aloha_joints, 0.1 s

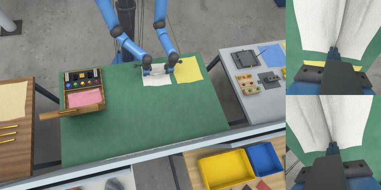R joints -35 20 72 0 -91 -51, 475 57 22, 1 0 -100, 100 -7 1, 3. L joints 6 8 88 0 -96 -99, 488 256 22, 1 0 -100, -100 7 -1, 3. Torso joints 800. Base. Camera 1042 -167 1166, -32 14 -94, 21 98 7
[0.098, 0.138, 1.538, -0.002, -1.667, -1.737, 0.03, -0.607, 0.346, 1.249, -0.004, -1.583, -0.898, 0.03, 0.800, 0.000, 0.000, 0.000]

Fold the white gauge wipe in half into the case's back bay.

[0.104, 0.125, 1.632, 0.006, -1.723, -1.741, 0.06, -0.619, 0.329, 1.352, -0.023, -1.651, -0.889, 0.05, 0.800, 0.000, 0.000, 0.000]
